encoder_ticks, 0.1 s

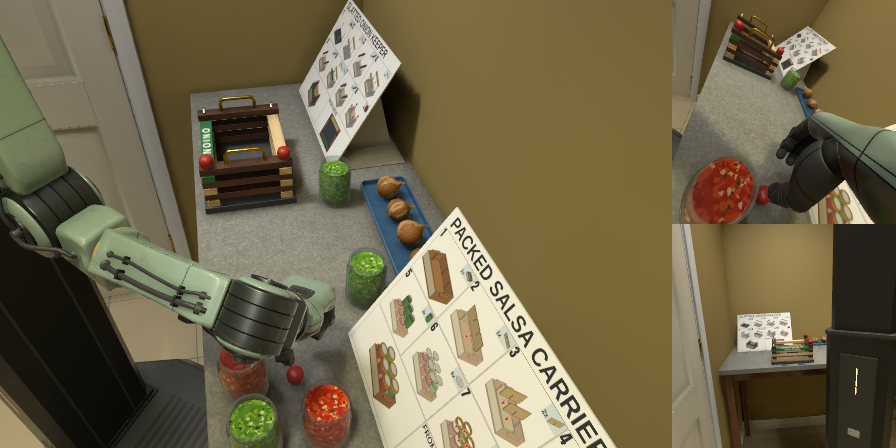R joints 9 5 96 38 -106 -93, 460 62 76, 0 1 -100, -7 100 1, 39, tips 19 27 149, 31 85 150, 8 86 150, -13 48 80. Torso joints 828. Base. Camera 674 -303 711, -28 68 -68, 91 40 2
2145,2099,3138,2481,846,985,39,19,27,149,31,85,150,8,86,150,-13,48,80,828,0,0,2048

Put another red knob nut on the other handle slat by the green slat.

2166,2113,3103,2465,846,944,39,20,27,149,31,85,150,8,86,150,-13,48,80,828,0,0,2048
